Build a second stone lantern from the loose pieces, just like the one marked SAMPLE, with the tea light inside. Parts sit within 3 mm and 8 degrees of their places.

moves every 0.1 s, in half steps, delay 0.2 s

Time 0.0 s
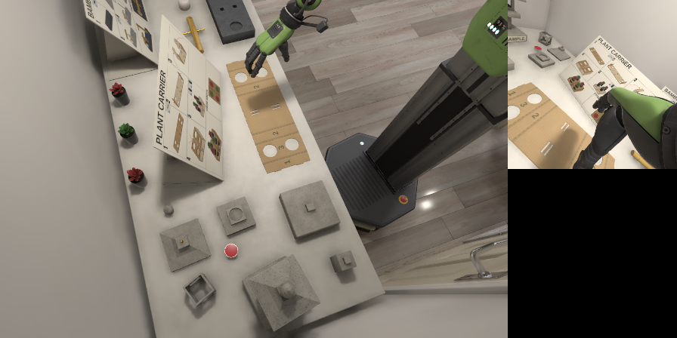C568 R517688411500600500412500453096t515488623i521606624m504606625r487607622e556576454

hold
Rm500498500
Ri498500500m500481499r500489501
Ri496500500m500456485r500458494
Ri495500500m502446462r502437467
Rm502461457r503451448
Ri498500500m502484471r502480459
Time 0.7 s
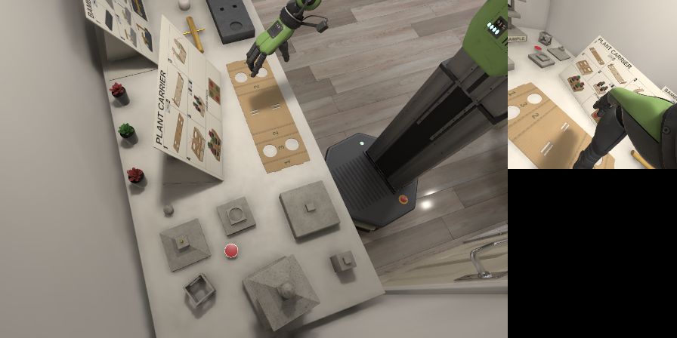C568 R517688411500600500412500453085t515488623i518605624m504570616r487575619e556576454

Rr501497481
Rm500499494r500499493
Rt500501500i500499500m500500495r500501495
R502494501499500502500t500509501i500491501
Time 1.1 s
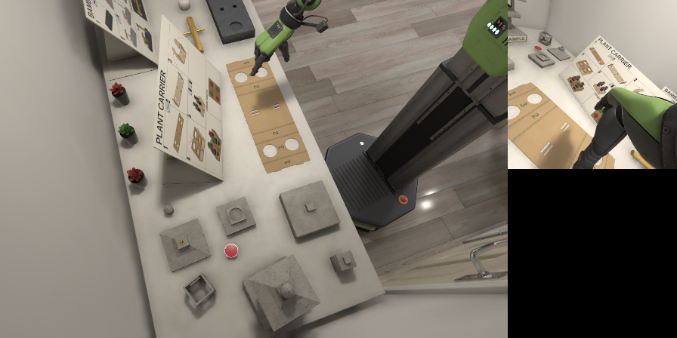C568 R517688411500600500412500453072t515488623i515605624m506544579r490540571e556576454

R504484505496498505500t500514501i500488501
R512478514493496510500t500515501i500486501
R527480521490496513500t500507501i500493501r500500499
R542490525487494513500t501519500i501480500m500500497r500500497
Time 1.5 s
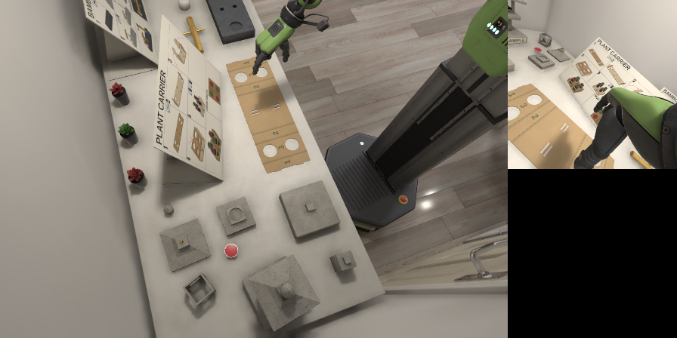C568 R517686411498600499412498452059t515497624i515596625m506544574r490541566e557576457

R551502522487492513500t500507500i500494500m500500499r500499500
R553512516491492515500t501518498i501485498m500500498r500500499
R548516509492494517500t499492500i499509500m500500502r500500502
R540516503495496519500r500500501
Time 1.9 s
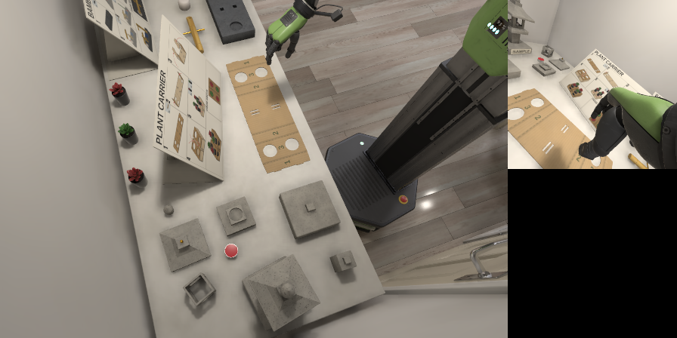C568 R525684416489599490415486449033t516514625i516579626m506544572r490540565e569587481

R533516500498498519500t499489500
R526518500500502520500
R517518498503506520500
R511516496507508518500
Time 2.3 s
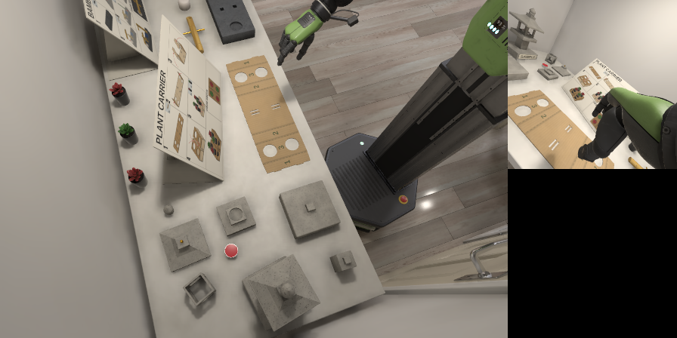C568 R533687417476596486419472448043t515507625i515587626m506544574r490540566e587613499

R506516495509508515500
R503514492507506510500
R500510493505504506500
R500506497
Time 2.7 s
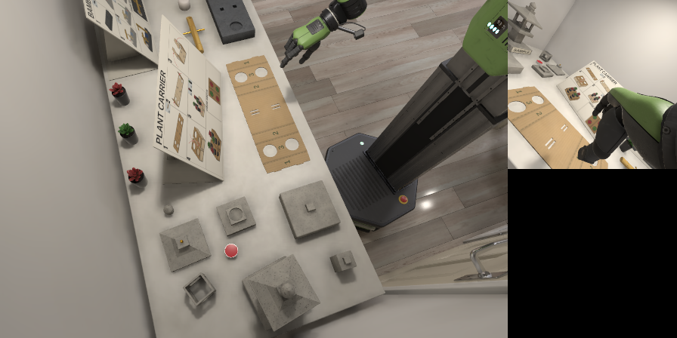C568 R536691417463593491421464450044t515507624i515587626m506544574r490540566e606642499

hold
hold
hold
R501494498
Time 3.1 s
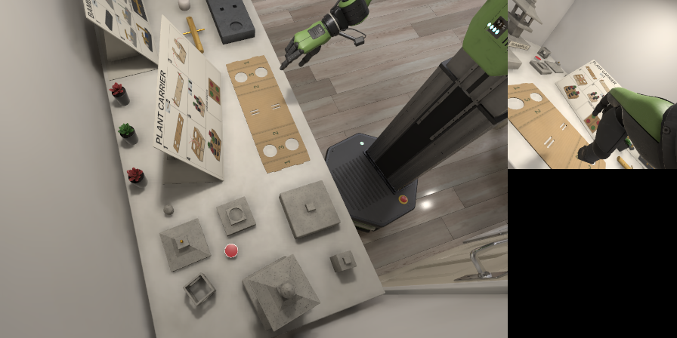C568 R536692416461592494421463451044t515507624i515587626m506544574r490540566e611650495

R501482498e501486498
R500468500e504470498
R500454500e499454502
R502446501e488442506
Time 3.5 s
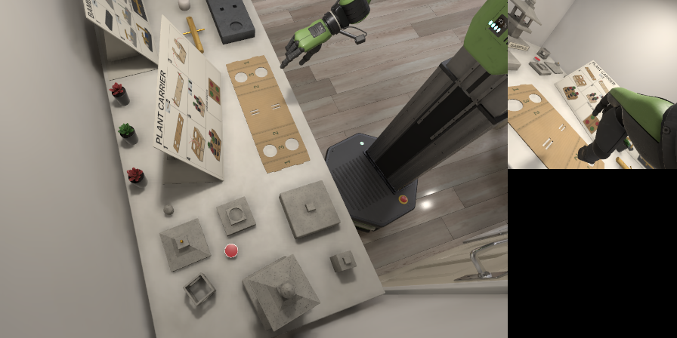C568 R535688416461592494421463451044t515507624i515587626m506544574r490540566e610646495

R500448500e491446505
R500456500e499456502
R500458500e501460498
R501458498e501460498
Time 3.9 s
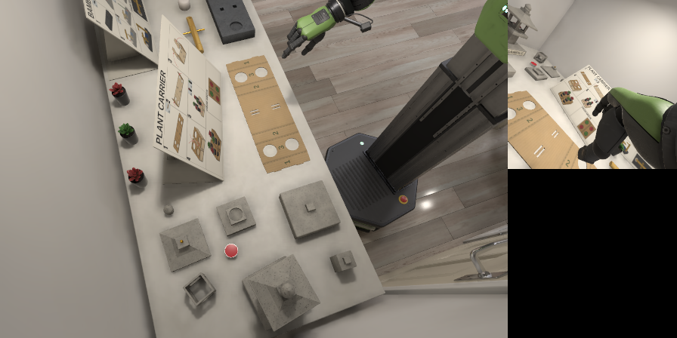C568 R536678416461592494421463451044t515507624i515587626m506544574r490540566e609637496

R501462498e504466498
R500476500e513482493
hold
hold
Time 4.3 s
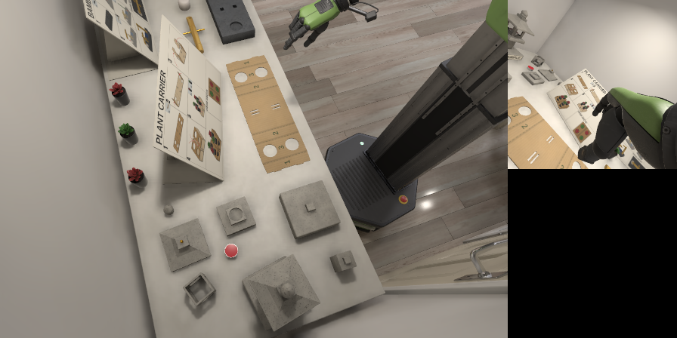C568 R536670416461592494421463451044t515507624i515587626m506544574r490540566e609629496

hold
R500498500
hold
B500500502
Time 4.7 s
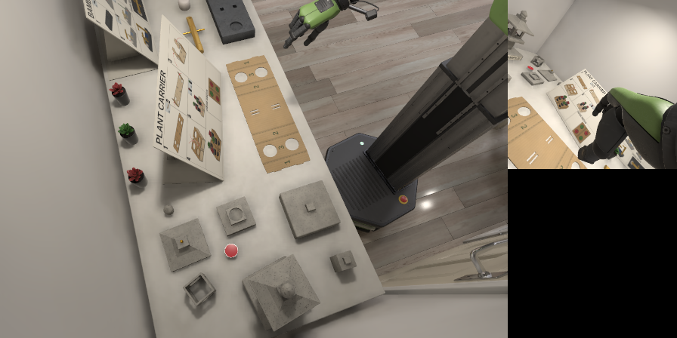C568 R536670416461592494421463451044t515507624i515587626m506544574r490540566e611628495

B502500508
B505500519
B508500530
B511500541
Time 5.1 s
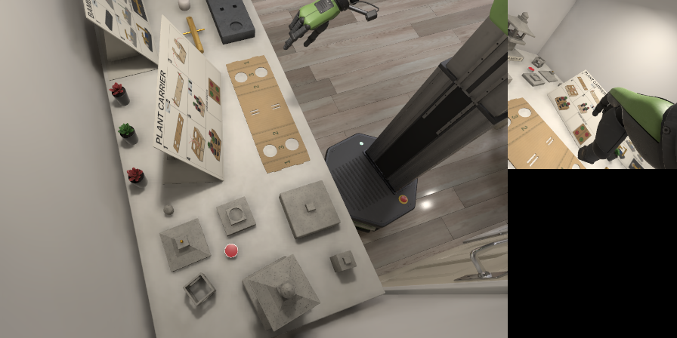C568 R535670414461592493422463450044t515507624i515587626m506544574r490540566e610628495

R498500496 B514501550
B516501559
B517501565
B519501571
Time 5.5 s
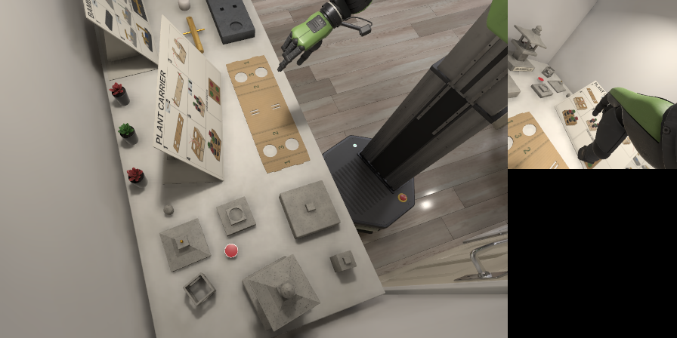C568 R529670394462592488429463440044t515507624i515587626m506544574r490540566e595628485

B520501575
R500500497 B521502579
B521502580
B521502578
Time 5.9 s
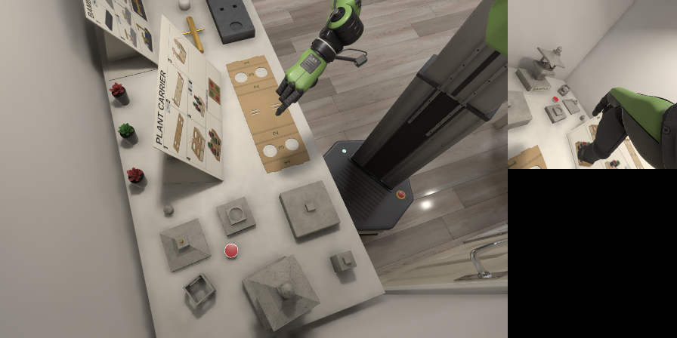C568 R526670360465592480444463426044t515507624i515587626m506544574r490540566e571628464

B521502575
B520501572
B518501566
B516501561
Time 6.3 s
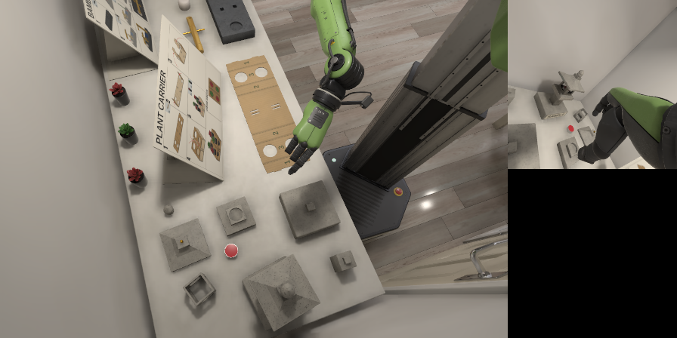C568 R532670322471592473463463415044t515507624i515587626m506544574r490540566e551629434

B514501553
B512501543
B509501533
B506500522
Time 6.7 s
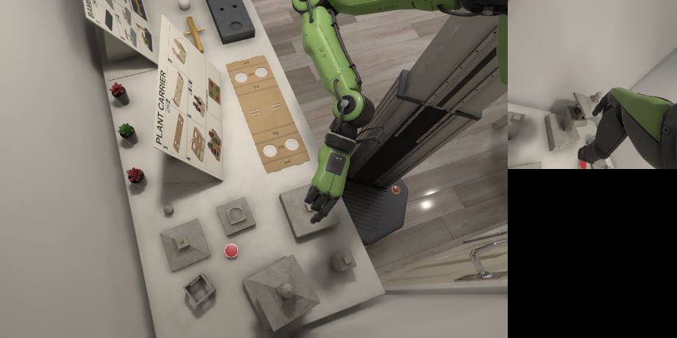C568 R541670296476592468478463410044t515507624i515587626m506544574r490540566e540628408

R498498504 B503500511
hold
hold
hold
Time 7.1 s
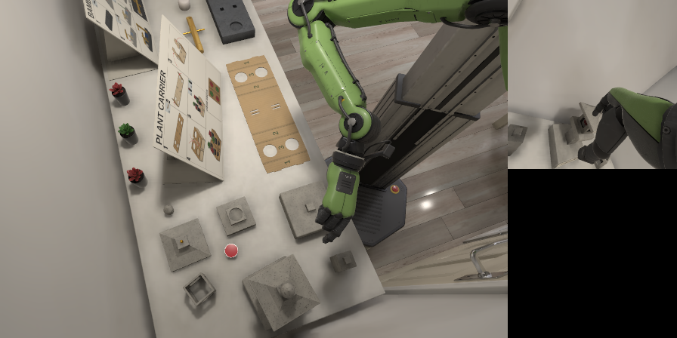C568 R545670288478592467483463409044t515507624i515587626m506544574r490540566e536628397

hold
hold
R502506500500498504500
R502512502503498508500
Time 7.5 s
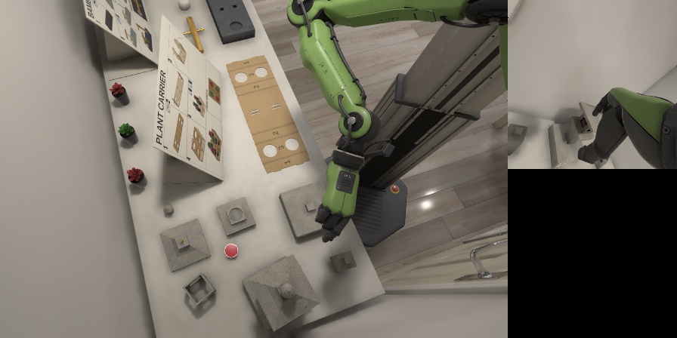C568 R545670288478592467483463409044t515507624i515587626m506544574r490540566e536628397

R506522503505496512500
R510532501507492517500
R514540497510490523500
R518544495512490525500
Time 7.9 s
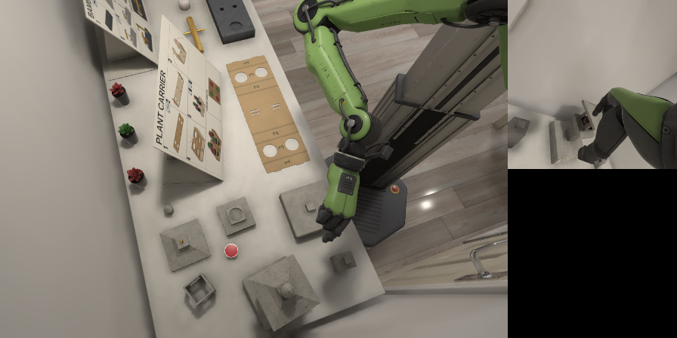C568 R545673289473591469488465407044t515507624i515587626m506544574r490540566e541633398

R521544490514488523500
R525544488516486523500
R531544483516484523500
R536544477516480523500
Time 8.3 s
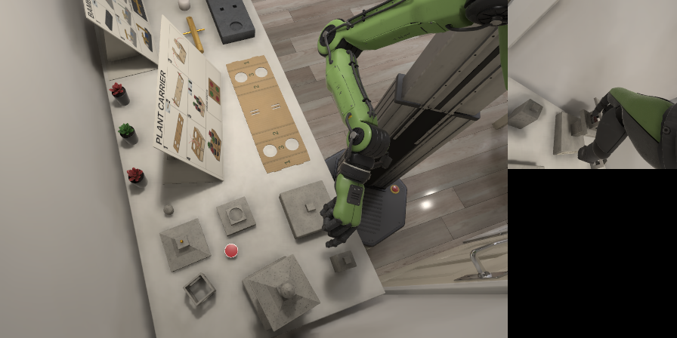C568 R549682288459588474502473404044t515507624i515587626m506544574r490540566e558650397

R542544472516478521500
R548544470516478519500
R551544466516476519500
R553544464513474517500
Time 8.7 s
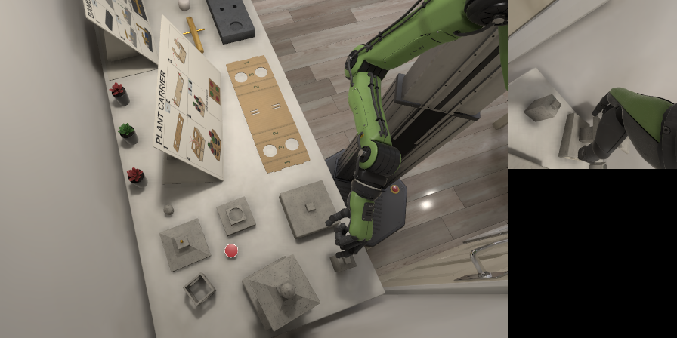C568 R556692282449583478519486403044t515507624i515587626m506544574r490540566e578661390

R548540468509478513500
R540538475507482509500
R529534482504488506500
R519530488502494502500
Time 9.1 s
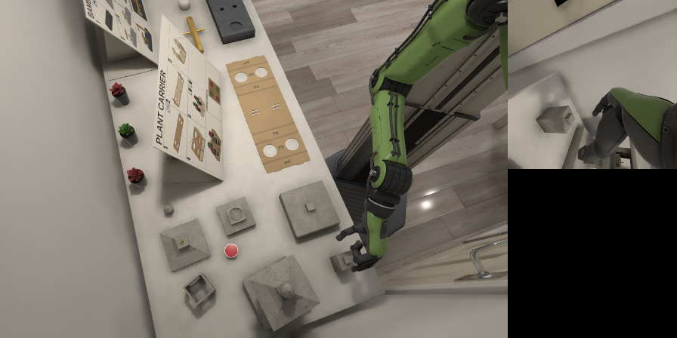C568 R566701275443579476536498407044t515507624i515587626m506544574r490540566e595667381

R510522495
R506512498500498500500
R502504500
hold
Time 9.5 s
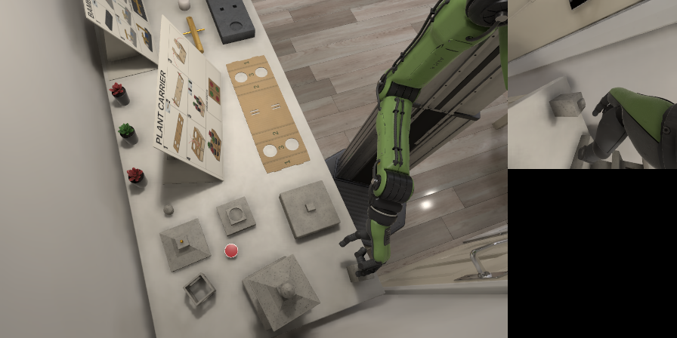C568 R569707273443578475541500409044t515507624i515587626m506544574r490540566e600668378

hold
R500492506502500500500
R499484514506502498500
R496472530510504495500
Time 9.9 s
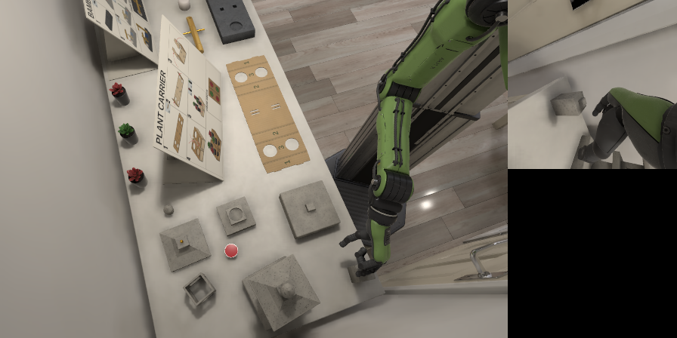C568 R569707273443578474541500409044t515507624i515587626m506544574r490540566e600668378

R494464545514508495500
R496466554513510493500
R500474554513510491500
R501486542511508493500
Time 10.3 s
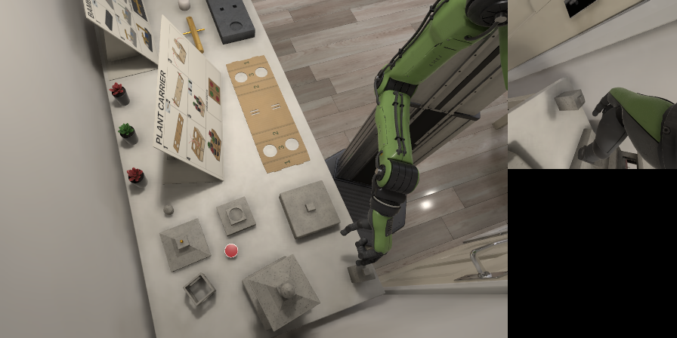C568 R569701281445581483537506407044t515507624i515587626m506544574r490540566e598667381

R500496526508506495500
R499500512
hold
hold
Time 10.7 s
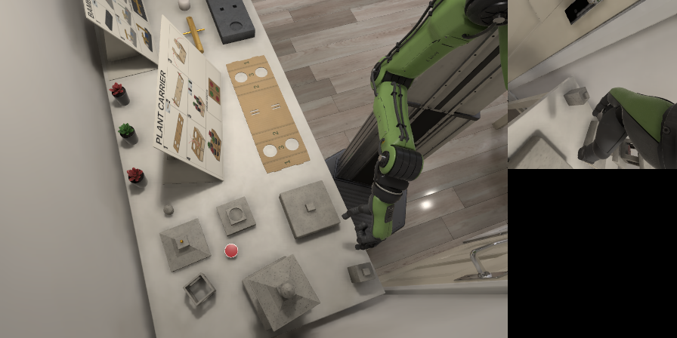C568 R569698289448585491533511406044t515507624i515587626m506544574r490540566e596666385

hold
R502496500
R502482500e500482500
R500468500e500466500
R500464500e500460500
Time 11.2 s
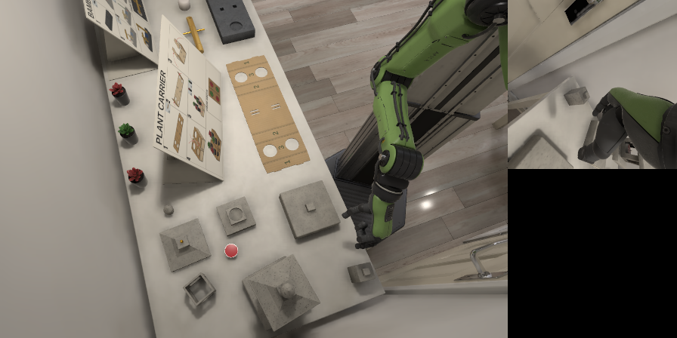C568 R569697290448585491533511406044t515507624i515587626m506544574r490540566e596666386

R500474500e500470500
R500488500e500484500
hold
hold
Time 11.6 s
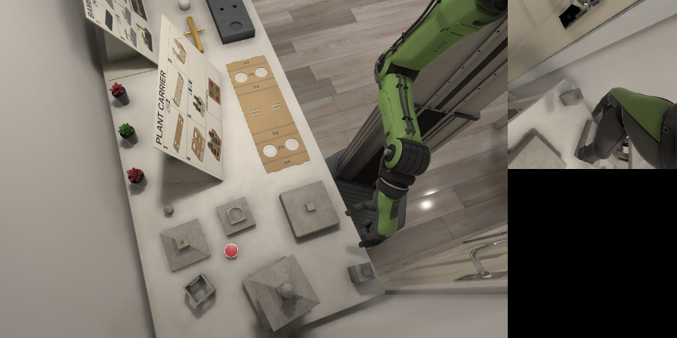C568 R569691290448585491533511406044t515507624i515587626m506544574r490540566e596659386

B501500501
B505500511
B512500526
R502500494 B518501538
B518501537
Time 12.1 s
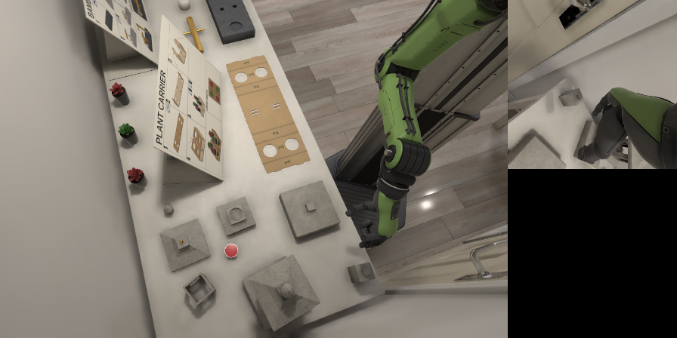C568 R570691288448585491534510406044t515507624i515587626m506544574r490540566e596658384

B511500522
hold
R500496514
hold
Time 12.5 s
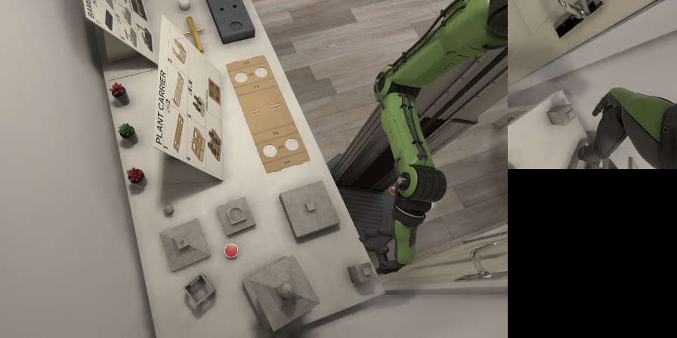C568 R577691273449585486543511410044t515507624i515587626m506544574r490540566e594658373

hold
hold
hold
hold
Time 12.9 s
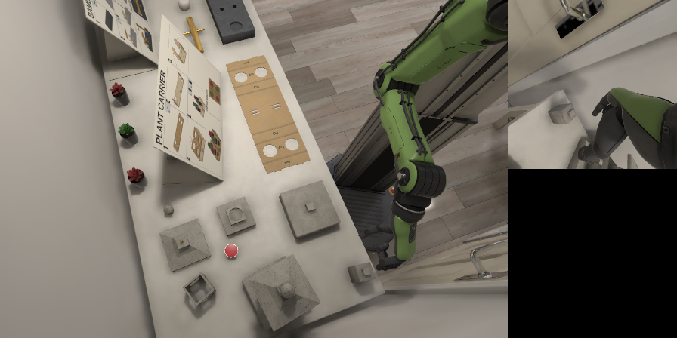C568 R577691275449585486542510410044t515507624i515587626m506544574r490540566e593658373

hold
R496504512502500500500
R492512516506502500500
R490526516510504498500
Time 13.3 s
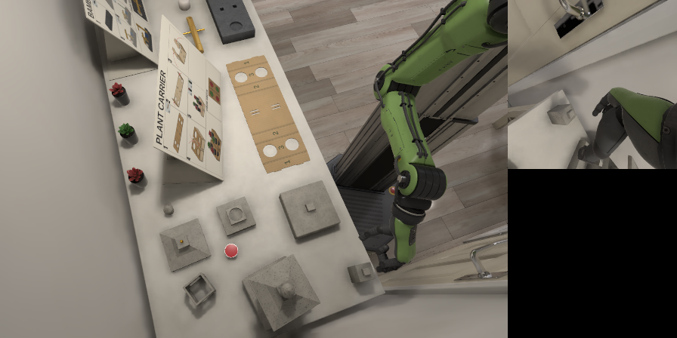C568 R577691275449585486542511410044t515507624i515587626m506544574r490540566e593658373

R492538510508508496500
R502536482498510490500
R517526454486510488500
R523524449484508488500
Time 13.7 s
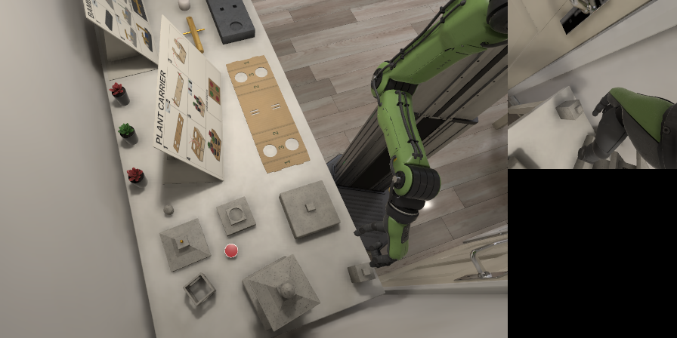C568 R575697278450586493539515409044t515507624i515587626m506544574r490540566e592658373

R521528456486504492500
R515530472490502494500
R508526486494502496500
R504520496
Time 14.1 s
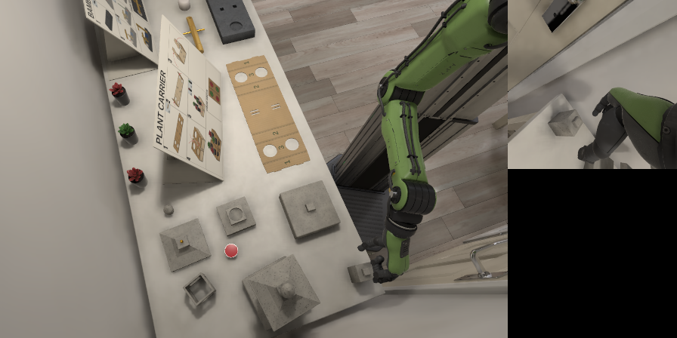C568 R579702268456589487535503406044t515507624i515587626m506544574r490540566e596659369

R504512500
hold
R502502500
hold
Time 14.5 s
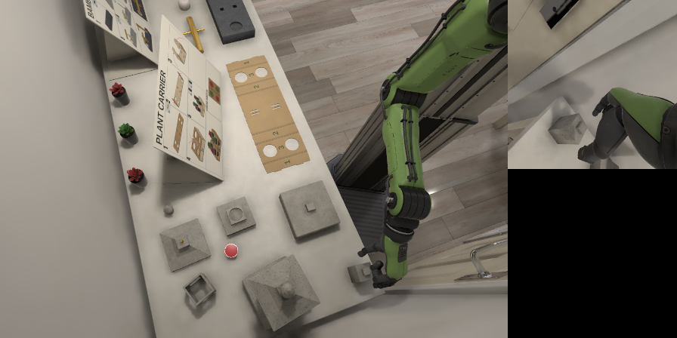C568 R580707266458589485534500406044t515507624i515587626m506544574r490540566e597660368

hold
hold
R500504498
R500510496
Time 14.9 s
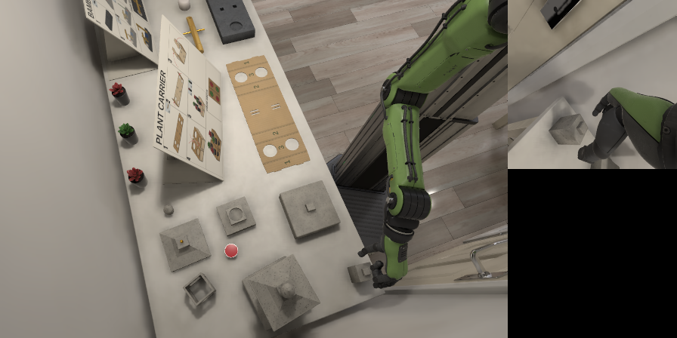C568 R580707266458589485534500406044t515507624i515587626m506544574r490540566e598660368

R500518496500502498500
R500526496
R500528496
R500528498
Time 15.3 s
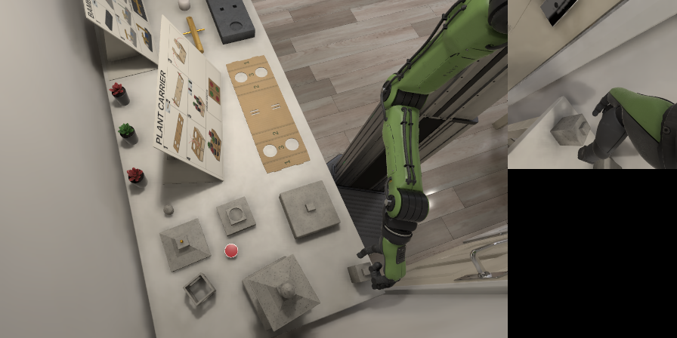C568 R580710266459590485533500406044t515507624i515587626m506544574r490540566e598660367

R500524500
R502518500t500504500i500498500
R502512500t500512500i500490500
R500506500i500490500
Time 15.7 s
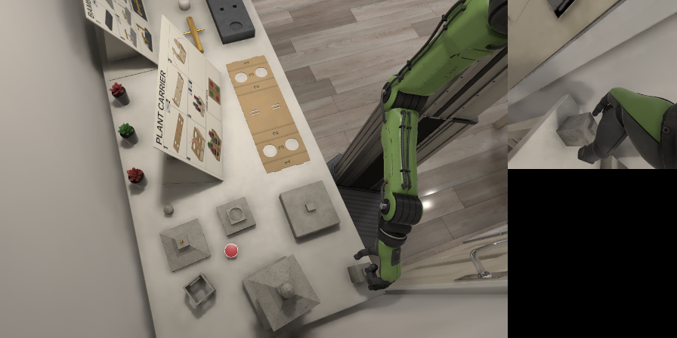C568 R580716265459590485533500406044t515507624i515587626m506544574r490540566e598660366

Rt500510500i500490500
Rt500509500i500490500
Rt500502499i500494499
Rt501509498i501488497m500500497r500500498
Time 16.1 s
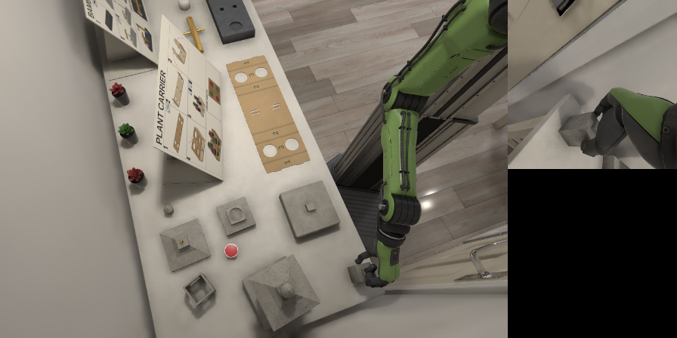C568 R580717265459590485534500406026t515519625i515576626m506544574r490540566e598660366

Rt501516496i502481495r500500497
R500500500t501518496m500500497r500500497
Rt501521495i502480495m500500497r500500497
Rm500500497r500500497
Rm500500497r500500497
